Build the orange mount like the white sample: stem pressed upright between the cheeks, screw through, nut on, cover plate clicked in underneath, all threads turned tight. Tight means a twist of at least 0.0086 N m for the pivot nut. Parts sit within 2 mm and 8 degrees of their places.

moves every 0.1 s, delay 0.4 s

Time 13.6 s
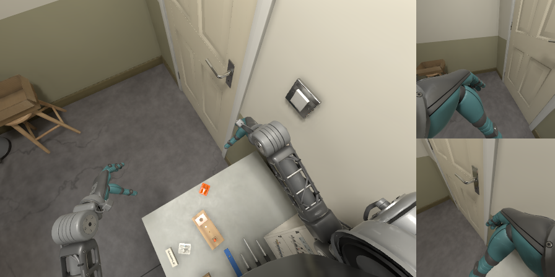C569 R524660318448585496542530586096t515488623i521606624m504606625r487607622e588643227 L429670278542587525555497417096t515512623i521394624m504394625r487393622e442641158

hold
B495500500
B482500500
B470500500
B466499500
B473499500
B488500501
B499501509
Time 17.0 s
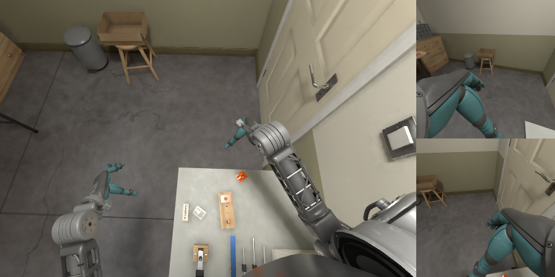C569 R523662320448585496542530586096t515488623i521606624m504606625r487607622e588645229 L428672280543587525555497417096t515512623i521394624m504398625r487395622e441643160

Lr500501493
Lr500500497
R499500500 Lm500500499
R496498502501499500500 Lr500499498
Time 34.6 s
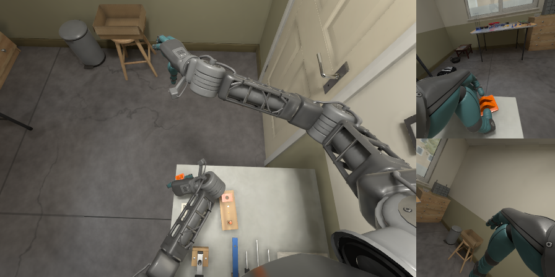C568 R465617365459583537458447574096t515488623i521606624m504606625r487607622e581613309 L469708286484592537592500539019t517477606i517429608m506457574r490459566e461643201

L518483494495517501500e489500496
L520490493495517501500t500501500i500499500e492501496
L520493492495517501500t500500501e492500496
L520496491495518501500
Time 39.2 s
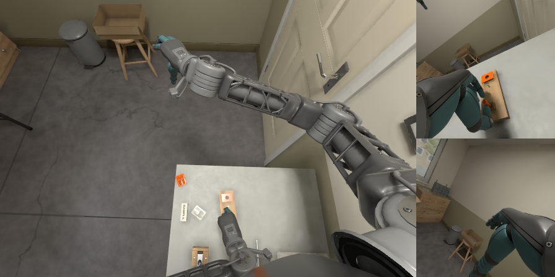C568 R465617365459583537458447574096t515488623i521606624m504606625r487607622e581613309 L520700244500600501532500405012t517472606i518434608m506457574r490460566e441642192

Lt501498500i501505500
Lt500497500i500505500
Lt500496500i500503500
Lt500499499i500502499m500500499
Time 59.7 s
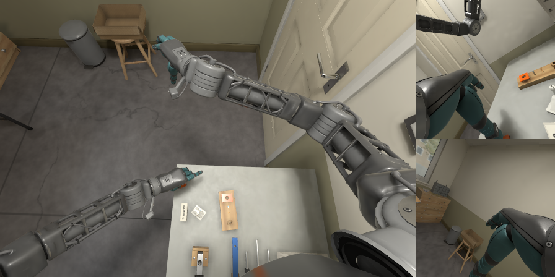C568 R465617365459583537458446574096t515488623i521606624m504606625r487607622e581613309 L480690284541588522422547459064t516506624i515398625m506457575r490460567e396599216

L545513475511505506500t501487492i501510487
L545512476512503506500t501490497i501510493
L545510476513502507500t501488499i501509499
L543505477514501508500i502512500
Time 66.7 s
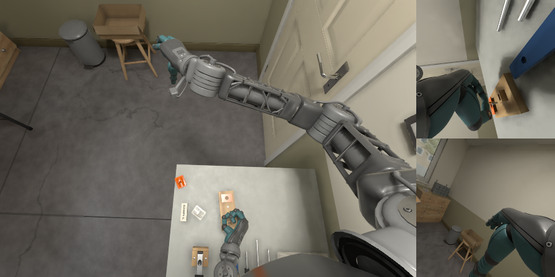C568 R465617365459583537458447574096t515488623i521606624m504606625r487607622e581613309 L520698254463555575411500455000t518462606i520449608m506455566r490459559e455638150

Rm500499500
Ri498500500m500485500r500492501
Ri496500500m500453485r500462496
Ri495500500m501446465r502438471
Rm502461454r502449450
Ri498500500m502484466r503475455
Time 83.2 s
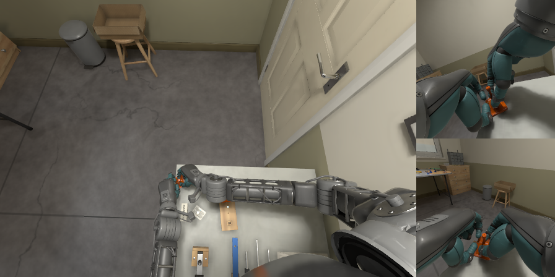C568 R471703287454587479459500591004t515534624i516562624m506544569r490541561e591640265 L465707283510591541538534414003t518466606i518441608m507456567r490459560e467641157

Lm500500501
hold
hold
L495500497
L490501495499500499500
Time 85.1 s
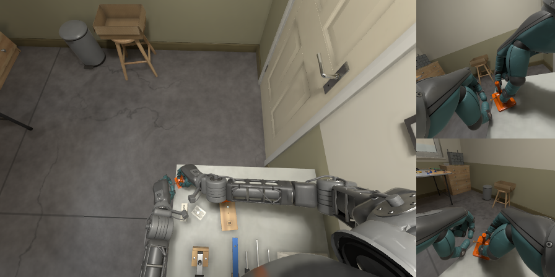C568 R471703287454586479459500591004t516534624i516561624m506544569r490541562e591640265 L460709280514594532542524412000t518462606i519445608m507457574r490460566e457641158

Lt500498498i500504498m500500499r500500499
Lm500500497r500500498
Lm500500497r500500497
L501500500m500500497r500500497
L503499501m500500497r500499498
L504499502500499501500r500499498
L504500502
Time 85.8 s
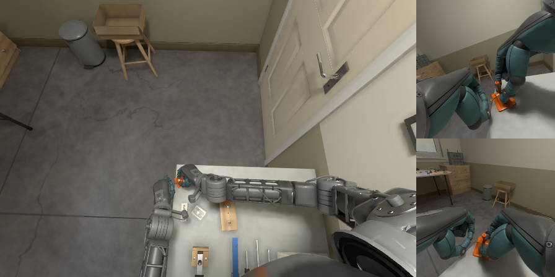C568 R471703287454586479459500591004t516534624i516561624m506544569r490541562e591640265 L460709280514594532542524412000t517460606i519449608m507457573r490460565e457641158

L504501501
L503500501t500498499i500502499
L504500501
L504500501
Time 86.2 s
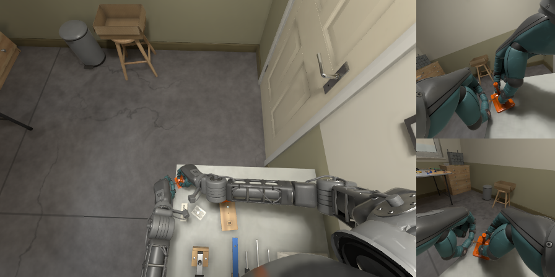C568 R471703287454586479459500591004t516534624i516561624m506544569r490541562e591640265 L461708281513594532542524413000t517460606i519449608m507456569r490459562e459642158

L503500501i501502498
L503500501
L503500502t501499499
L504500502i500501499
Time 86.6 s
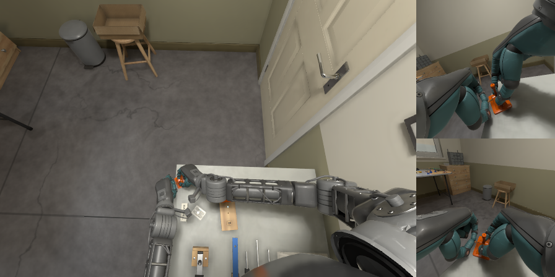C568 R471703287454586479459500591004t516534624i516561624m506544569r490541562e591640265 L462708281513594532542524413000t517460606i519449608m507456569r490459561e461642159

L503500501t500499499
L503500501
Lt500498499i500503499
Lt500497499i500504498m500500498r500499499
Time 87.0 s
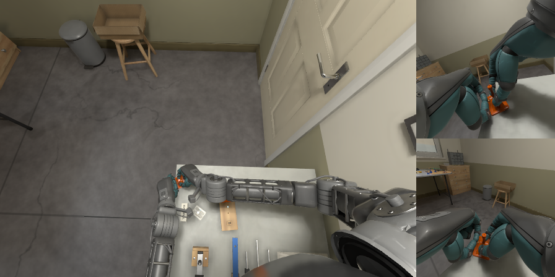C568 R471703287454586479459500591004t516534624i516561624m506544569r490541562e591640265 L464708282513594532542524413000t517460606i520449608m507456569r490459561e462642159

L501500500i501503498
Li501503498
hold
Lt501496499i500504498r500500499
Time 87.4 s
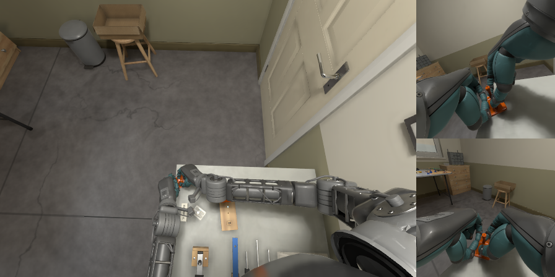C568 R471703287454586479459500591004t516534624i516561624m506544569r490541562e591640265 L465708282513594532542524413000t517461606i519449608m507457568r490459561e463642160

Lm500499499
Lt501496498i501505498r500500498
L494498494t501498498i501502498m499500500r499500500
L486495487t501501499i500497499m500502503r500501504
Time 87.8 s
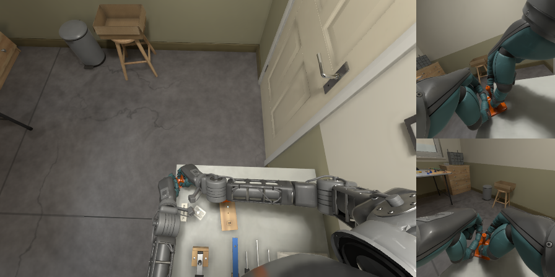C568 R471703287454587479459500591004t515534624i516561624m506544569r490541562e591640265 L465708283513594532542524413000t517460606i520449607m507456567r490458560e463642160

L486483476t500504500i499492500m500500506r500501506
Rt499505499 L493470467t500505501m500500506r500501506
L499468467i499495501m500499505r500501504
L499472472
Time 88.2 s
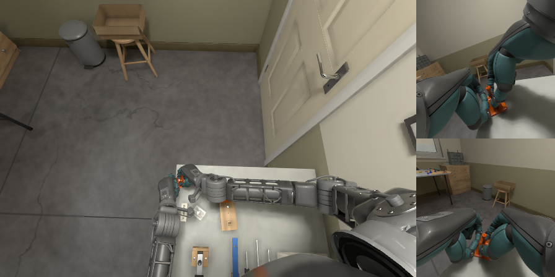C568 R471703287454587479459500591003t516534624i516561624m506544569r490541562e591640265 L464708282513594532542524413000t518460606i520449608m507456566r490458558e462642159

L499479481
R501502500 L500486487
L500494493
L500498498
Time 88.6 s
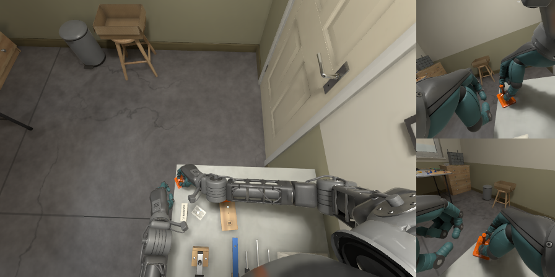C568 R471703286454586479459500591003t516535624i516561624m506544569r490541562e591640265 L460696268513594532542524413001t518465606i519441608m507456573r490460566e457635142

hold
Rr500500499
Rm500500499
hold
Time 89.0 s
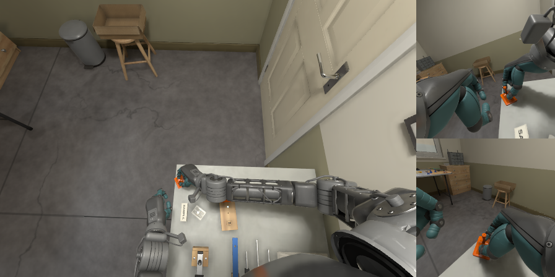C568 R471703287454586479459500591003t515535624i516561624m506544569r490541562e591640265 L460691264513594532542524413002t518465606i518441608m507456574r490460566e456633139

R501502500500499500500
R500502500501494499500
R499502500501488497500
R499502500501484496500
R499502500502483496500
R500503500502483496500
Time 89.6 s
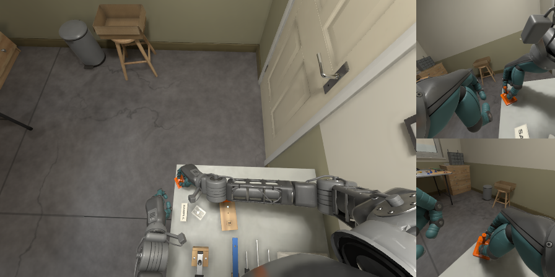C568 R471703287454586479457500590003t515535624i516561624m507544568r490541561e591639267 L460691264513594532542524413002t518465606i518441608m507456574r490460566e456633139

R500503500502483497500
R500503499502482497500
R500503499503482497500
R500503499503483497500
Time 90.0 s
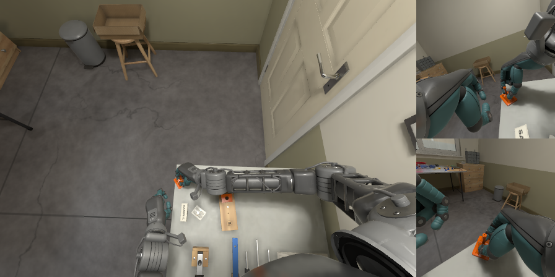C568 R471703287463589473441500581003t516535624i516561624m507544568r490541561e590636276 L460691264513594532542524413002t518465606i518441608m507456574r490460566e456633139

R500503499503483497500
R500503498503483497500
R500503498503482497500
R500503498503482497500
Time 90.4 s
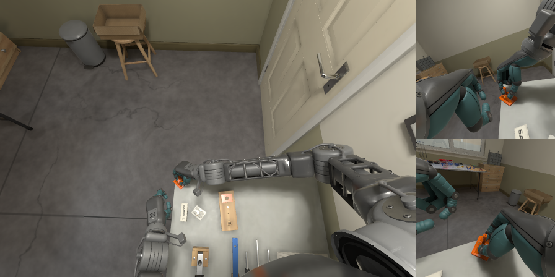C568 R470703287473591469423499563003t516534624i516561624m507544568r490541561e588630289 L460691264513594532542524413002t518465606i518441608m507456574r490460566e456633139

R501503498503483497500t497505498
R501503498503483498500
R501503498504482498500
R501502498504482498500
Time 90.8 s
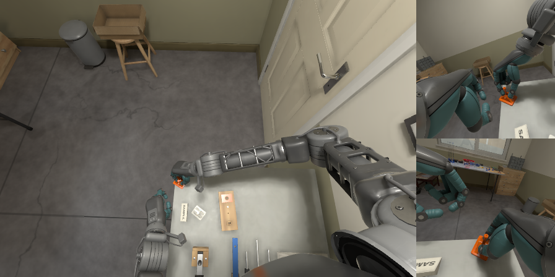C568 R470703287484593468410499543003t516534624i516561624m507544568r490541561e582623300 L460691264513594532542524413002t518465606i518441608m507456574r490460566e456633138

R501503498504483499500
R501503498503483499500
R502503498503483499500m500500501r500500501
R502502499504483499500
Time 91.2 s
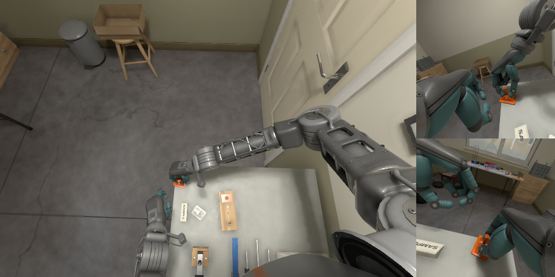C568 R469702287494595470402499519003t516534624i516561624m507544568r490541561e574614309 L460691264513594532542524413002t518465606i518441608m507456574r490460566e456633139

R502502498504483499500
R501502498504482500500
R501502498504482500500
R501502498504483501500
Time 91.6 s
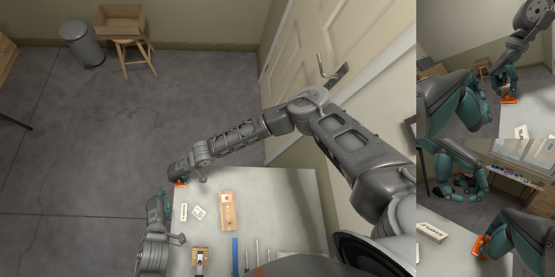C568 R469702286501597476400499492003t515535624i516561624m507544569r490541561e562603317 L460691264513594532542524413002t518465606i518441608m507456574r490460566e456633139

R501503498503483501500
R501502498503483501500
R501502497503483501500
R501503498503483502500
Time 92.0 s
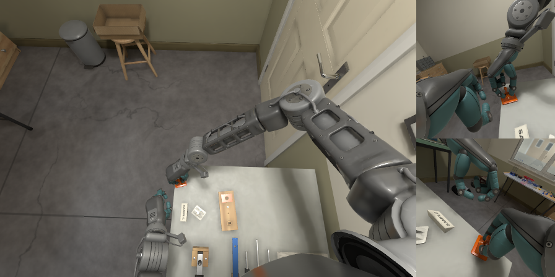C568 R469702286506598482404500471003t515535623i516561624m507544569r490541562e559602317 L460691264513594532542524413002t518465606i518441608m507456574r490460566e456633139

R501503498503482502500
R501503498503482502500t501505499
R501502498503483502500
R502502498503483503500
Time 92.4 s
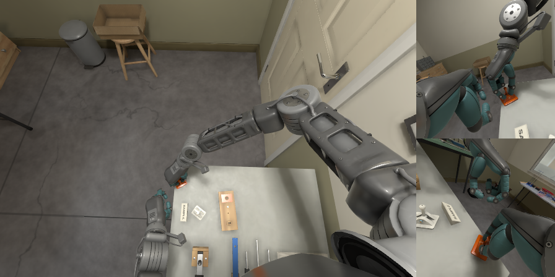C568 R469702286507599489416500446003t515535623i516561624m507544569r490541562e557606314 L460691264513594532542524413002t518465606i518441608m507456574r490460566e456633139

R502503498503483503500
R501503499502483503500
R502503499502483503500
R502503499502483503500
